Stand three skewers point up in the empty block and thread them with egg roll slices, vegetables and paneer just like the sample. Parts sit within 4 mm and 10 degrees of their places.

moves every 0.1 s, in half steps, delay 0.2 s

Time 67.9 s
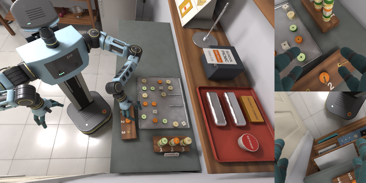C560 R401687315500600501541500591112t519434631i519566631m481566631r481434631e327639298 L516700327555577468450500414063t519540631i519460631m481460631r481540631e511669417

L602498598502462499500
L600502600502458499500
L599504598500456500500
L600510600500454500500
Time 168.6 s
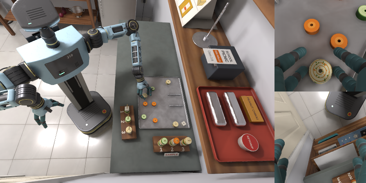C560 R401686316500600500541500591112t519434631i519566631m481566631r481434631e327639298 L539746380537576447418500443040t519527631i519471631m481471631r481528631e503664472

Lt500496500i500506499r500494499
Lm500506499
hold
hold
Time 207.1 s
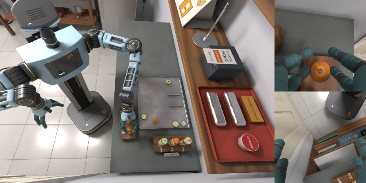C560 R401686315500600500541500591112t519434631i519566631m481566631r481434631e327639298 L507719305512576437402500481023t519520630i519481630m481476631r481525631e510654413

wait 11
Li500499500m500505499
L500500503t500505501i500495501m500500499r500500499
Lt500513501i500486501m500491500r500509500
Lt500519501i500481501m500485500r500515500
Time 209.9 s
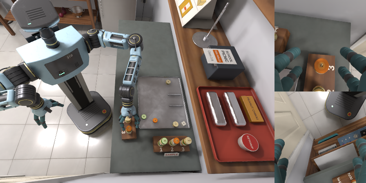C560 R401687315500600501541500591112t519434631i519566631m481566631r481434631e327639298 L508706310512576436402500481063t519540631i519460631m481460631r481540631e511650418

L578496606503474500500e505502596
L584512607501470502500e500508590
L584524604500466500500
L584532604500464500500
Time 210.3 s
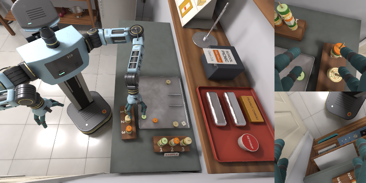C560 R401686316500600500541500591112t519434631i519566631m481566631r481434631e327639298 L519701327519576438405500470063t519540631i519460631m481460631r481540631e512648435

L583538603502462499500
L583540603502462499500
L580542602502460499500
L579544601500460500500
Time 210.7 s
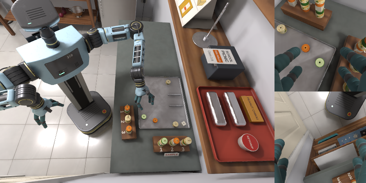C560 R401686316500600500541500591112t519434631i519566631m481566631r481434631e327639298 L533707345532576444413500451063t519540631i519460631m481460631r481540631e512652450

L579546601500458500500
L580546600500458500500
L580546600502458499500
L579544598502460499500
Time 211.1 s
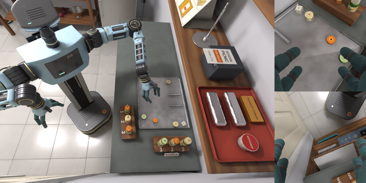C560 R401686316500600500541500591112t519434631i519566631m481566631r481434631e327639298 L547714362544576452427499432063t519540631i519460631m481460631r481540631e509657461

L578546599502460499500
L578544599500460500500
L578544599500460500500
L578544599502460499500
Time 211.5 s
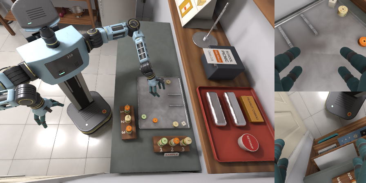C560 R401686316500600500541500591112t519434631i519566631m481566631r481434631e327639298 L561722379554577464445500417063t519540631i519460631m481460631r481540631e506660467

L578544599502462499500e499504506
L578544599502464499500e503502500
L579544601500466500500e504500495
L576544598500468500500
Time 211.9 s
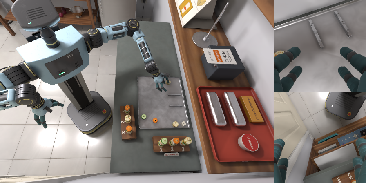C560 R401686316500600500541500591112t519434631i519566631m481566631r481434631e327639298 L575730396560577477465500406063t519540631i519460631m481460631r481540631e504662470

L572540591502472499500
L559534578502476499500
L539522551
hold
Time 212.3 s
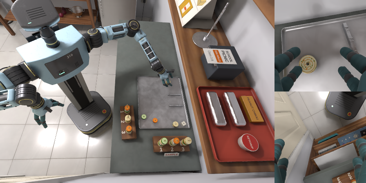C560 R401686316500600500541500591112t519434631i519566631m481566631r481434631e327639298 L588738413563577489483500402063t519540631i519460631m481460631r481540631e505662469

L503500508
hold
hold
hold
hold
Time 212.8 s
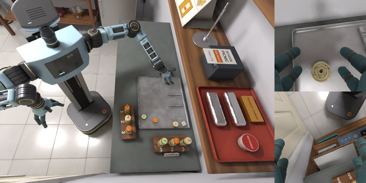C560 R401686316500600500541500591112t519434631i519566631m481566631r481434631e327639298 L592740418564577492487500401063t519540631i519460631m481460631r481540631e506663468

hold
L496498498
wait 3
L497522500t500494500i500506500m500506500r500494500
L496544498t500488500i500512500m500512500r500488500
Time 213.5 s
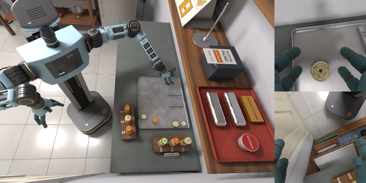C560 R401686316500600500541500591112t519434631i519566631m481566631r481434631e327639298 L592740417564577492487500401063t519540631i519460631m481460631r481540631e506663468

L496542498t500488500i500512500m500512500r500488500
L496524498t500488500i500512500m500512500r500488500
L497506500t500494500i500510500m500510500r500490500
Lt500494500i500505500m500505500r500495500
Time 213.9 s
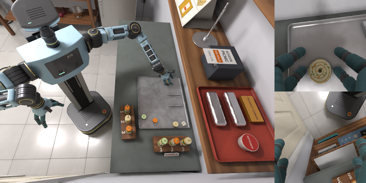C560 R401686316500600500541500591112t519434631i519566631m481566631r481434631e327639298 L592746417564577492487500401042t519529631i519470631m481470631r481530631e507664465

Li500505500m500500499r500501500
Lt500496499i500503499m500506498r500495499
L497482500i500503499
L497452500t500497499i500503499m500508499r500492499
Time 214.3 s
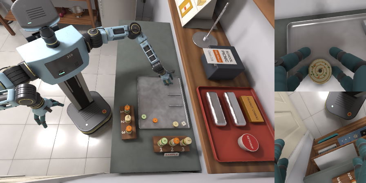C560 R401686316500600500541500591112t519434631i519566631m481566631r481434631e327639298 L592746417564577492487500401028t519522631i519478631m481473631r481527631e507664465

L486422491
L462404476
L437402457499502498500
L415414441499504498500t500502500i500498501m500505499r500495499
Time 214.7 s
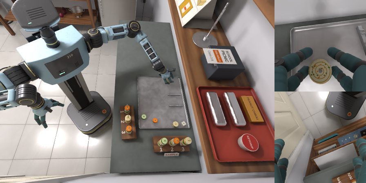C560 R401686316499600500541500591112t519434631i519566631m481566631r481434631e327639298 L591739416564577492487500401022t519519630i519480630m481475631r481526632e506663468

L402430431500504500500r500494499
L393444425500504500500t500502501m500506499r500493499
L391452422500504500500m500507499r500492499
L388456422500506500500m500508499r500491498
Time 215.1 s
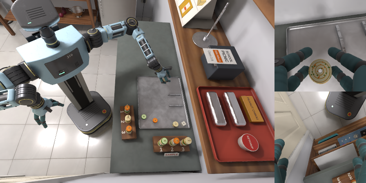C560 R401686316500600500541500591112t519434631i519566631m481566631r481434631e327639298 L577725406564576490485500401024t519520630i519479631m481474631r481526632e502662474

L388460422m500509499r500491498
L387462420501506502500m500510498r500490498
L387462420m500511498r500489498
L385462421500504500500m500512498e528478441
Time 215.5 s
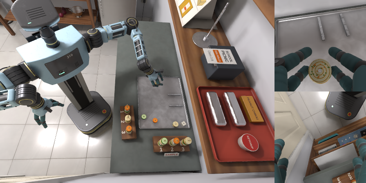C560 R401686316500600500541500591112t519434631i519566631m481566631r481434631e327639298 L559717393564576489483500402025t519521631i519479631m481474632r481525632e503661472

L385462421500504500500m500513497r500488497e531472429
L386464423500506500500m500514497r500487497e530468424
L388464422m500514496
L385466421500506503500m500515496r500486496
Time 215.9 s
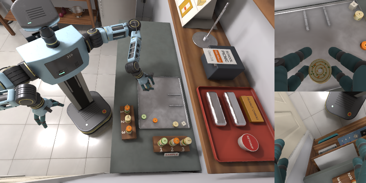C560 R401686316500600500541500591112t519434631i519566631m481566631r481434631e327639298 L540711380564576487480500402025t519521631i519479631m481475632r481525632e508658464

L385468421m500516495r500485496
L384472420498504501500r500484496
L384476420500504500500m500517495r500483495e504468369
L384480420500504500500m500517494
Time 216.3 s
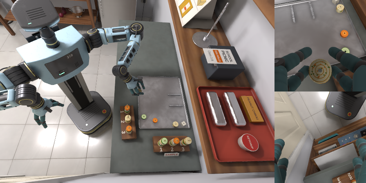C560 R401686316500600500541500591112t519434631i519566631m481566631r481434631e327639298 L521705366563577485477500403025t519521631i519479631m481475632r481525632e512653448

L389484423500504500500m500518494r500482495
L398488432500504500500r500481494
L421494449m500519494
L454498472m500520493r500480493
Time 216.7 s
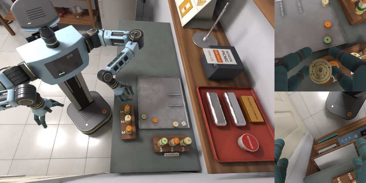C560 R401686315500600500541500591112t519434631i519566631m481566631r481434631e327639298 L503702352563576484475500403025t519521631i519479631m481475632r481525632e512648425

L483498490498502501500r500479493
Lm500521493
Lm500521492r500478492
L500500503m500522492
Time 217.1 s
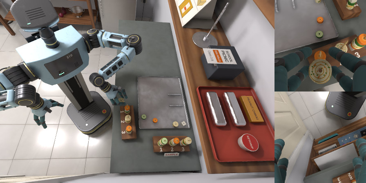C560 R401686315500600500541500591112t519434631i519566631m481566631r481434631e327639298 L495702347563576484474500403025t519521631i519479631m481475632r481525632e509648414

Lr500477492
L503500500m500523491r500476491
L531500494m500524491
L559500485r500475491
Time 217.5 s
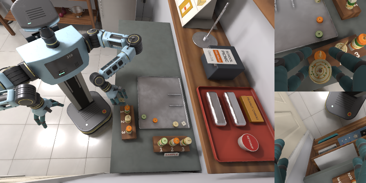C560 R401686315500600500541500591112t519434631i519566631m481566631r481434631e327639298 L495702347562576483474500403025t519521631i519479631m481475632r481524632e509648414

L564500485m500525490
L547502489m500526490r500474490
L525506496
L510512500m500527489r500473489
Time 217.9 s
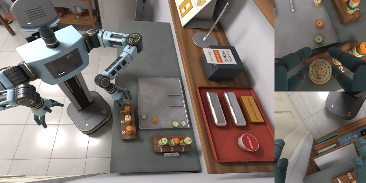C560 R401686315500600500541500591112t519434631i519566631m481566631r481434631e327639298 L503702345562577483474500403025t519521631i519479631m481475632r481524632e510648417

L500524503
L497538502m500528489r500472489
L497564502r500472488
L500582503m500529488r500471488
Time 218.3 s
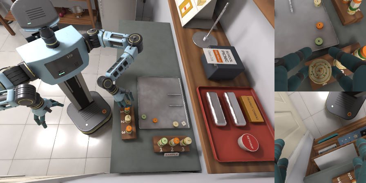C560 R401686316500600500541500591112t519434631i519566631m481566631r481434631e327639298 L505705344562576483474500403025t519521631i519479631m481476632r481524632e510650418

L499574506
L498548504m500530487r500470487e500516493
L498522504m500531487
Lr500469487
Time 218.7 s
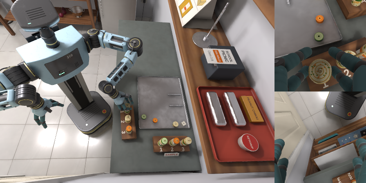C560 R401686315500600500541500591112t519434631i519566631m481566631r481434631e327639298 L505717344562576483474500403025t519521631i519479631m481476632r481524632e511655416

Lm500532486
Lr500468486
Lm500533486
Lm500533485r500467485
Lm500534485
Lr500466485
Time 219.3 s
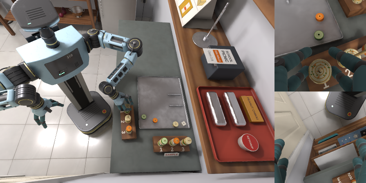C560 R401686315500600500541500591112t519434631i519566631m481566631r481434631e327639298 L505719344562576483474500403025t519521631i519479631m481476632r481524632e510655415

L501498504m500535484r500466484
hold
Lm500536483r500465483
hold
Lm500537483r500464483
Lm500537482
Lm500538482r500463482
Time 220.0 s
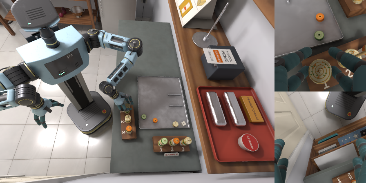C560 R401686315500600500541500591112t519434631i519566631m481566631r481434631e327639298 L505719345562576483474500403025t519521631i519479631m481476632r481524632e511655416

Lt500512500i500488500m500527487r500474487
Lt500518500i500482501m500520491r500481491
L500500503i500484500m500517491r500484491
Lm500515493r500486494
Lm500512495r500488495
Lm500510496r500491497
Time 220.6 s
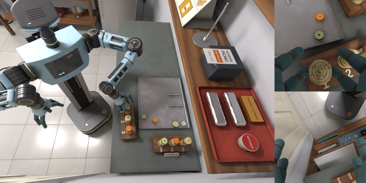C560 R401686315500600500541500591112t519434631i519566631m481566631r481434631e327639298 L505719345562576483474500403057t519537631i519464631m481475630r481525630e511655416

Lm500507497r500493498
Lm500505498r500496499
Lm500502499r500498499
Lm500499500r500501500
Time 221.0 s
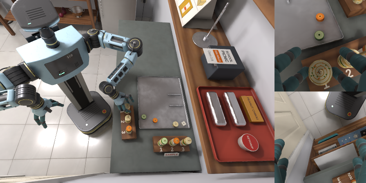C560 R401686315500600500541500591112t519434631i519566631m481566631r481434631e327639298 L505719345562576483474500403061t519539631i519461631m481475629r481526629e511655416

Lm500497501r500502501
Lm500495501r500505501
Lm500493502r500506501
Lm500490502r500509501
Lm500491501r500509501
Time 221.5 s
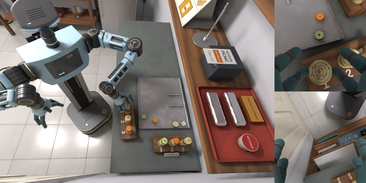C560 R401686315500600500541500591112t519434631i519566631m481566631r481434631e327639298 L505719345562576483474500403061t519539631i519461631m481471630r481529630e511655416

hold
hold
hold
L498494501
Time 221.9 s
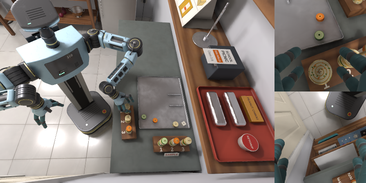C560 R401686315500600500541500591112t519434631i519566631m481566631r481434631e327639298 L505719345562576483474500403061t519539631i519461631m481462631r481538631e511655416

L498488501
L503464500
L512432499
L535416493
L565422486500502500500
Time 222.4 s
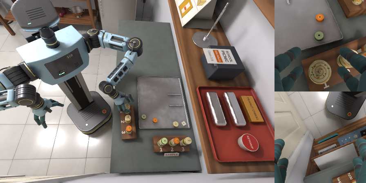C560 R401686315500600500541500591112t519434631i519566631m481566631r481434631e327639298 L505717344562576483474500403061t519539631i519461631m481462631r481539631e511655416

L585466483500508500500
L590522482500514500500
L584574484500520500500
L574604484499524498500
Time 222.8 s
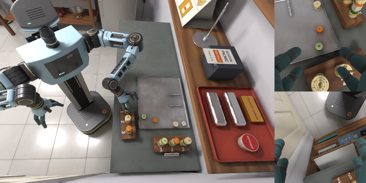C560 R401686316500600500541500591112t519434631i519566631m481566631r481434631e327639298 L514705342562577482472500404061t519539631i519461631m481462631r481539631e511650421

L565616486499526498500e506544511
L560620490499528498500
L554616492499526498500
L547608492498522501500
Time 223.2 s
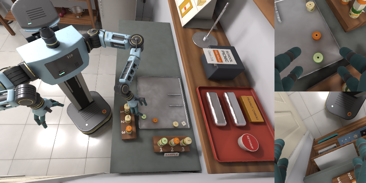C560 R401686316500600500541500591112t519434631i519566631m481566631r481434631e327639298 L527719339559577475461500408061t519539631i519461631m481461631r481539631e513657424

L534582495498516501500
L519550498
hold
L500504503499502498500
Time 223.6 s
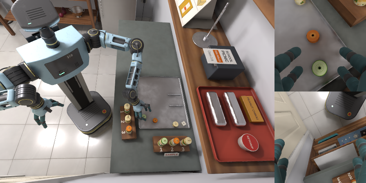C560 R401686316500600500541500591112t519434631i519566631m481566631r481434631e327639298 L536737337555577468450500413061t519539631i519461631m481461631r481539631e513664424

L497500502
hold
L498504501t500494500i500506500m500506500r500494500
L500528500t500488500i500512500m500512500r500488500
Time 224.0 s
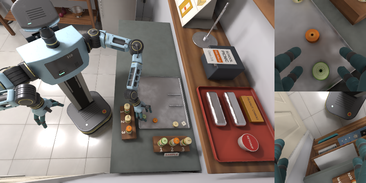C560 R401686316500600500541500591112t519434631i519566631m481566631r481434631e327639298 L537740337555577467448500415061t519539631i519461631m481461631r481539631e513665424

L497550500t500488500i500512500m500512500r500488500
L497548500t500488500i500512500m500512500r500488500
Lt500498500i500502500m500502500r500498500
Lt500496499i500506499m500506499r500494499
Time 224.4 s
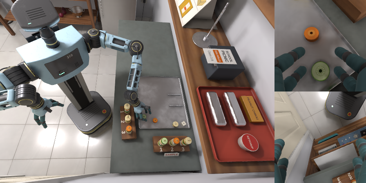C560 R401686316500600500541500591112t519434631i519566631m481566631r481434631e327639298 L537744336555577466448500415043t519529631i519470631m481470631r481530631e512667423

Lt500496500i500505500m500499500r500499500
Lr500499500
Lt500499500i500501500m500502500r500498500
Lt500499499i500503499m500506499r500494499
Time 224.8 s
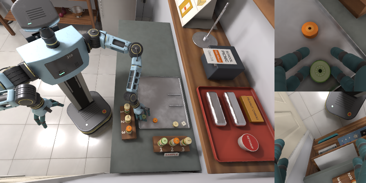C560 R401686316500600500541500591112t519434631i519566631m481566631r481434631e327639298 L537747336555576466448500415028t519522631i519477631m481474631r481526631e512669422

L500484503i500502499
L500458503t500497499i500504499m500507499r500493499
L498424501500508500500m500507499e507460522
L498394501500520500500e511446537
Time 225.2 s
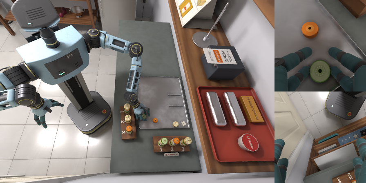C560 R401686315500600500541500591112t519434631i519566631m481566631r481434631e327639298 L537747336555576466448500415024t519520631i519480630m481475631r481525631e512668422

L498376501500530500500e507440550
L498368501500538500500e505444559
L497366500500542500500e500444560
L496368501500544500500
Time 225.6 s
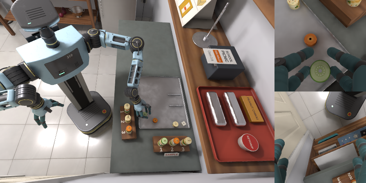C560 R401686315500600500541500591112t519434631i519566631m481566631r481434631e327639298 L536732336552576462441500420020t519518630i519482630m481476631r481524631e513661428

L479382508500546500500
L454408522500546500500
L428440537500548500500
L405470550500548500500
